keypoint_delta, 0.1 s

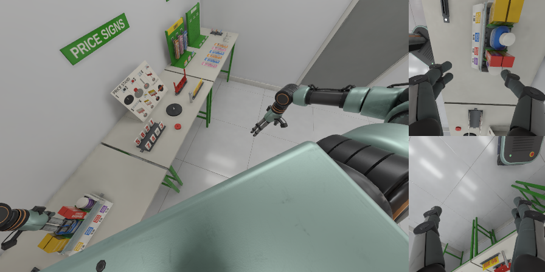R 334 620 421, 0 100 0, -91 0 -42, 126, tips 0 -75 146, 12 74 147, -12 74 147. L -600 666 -9, 0 100 -1, -94 0 35, 89, tips 0 54 146, 12 -53 147, -12 -53 147. Base. Camera 911, 0 86 51, 100 0 0

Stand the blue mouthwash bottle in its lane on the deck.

R500500500 L513511497495499503503500500t500500500i500500500m500500500 B500500500
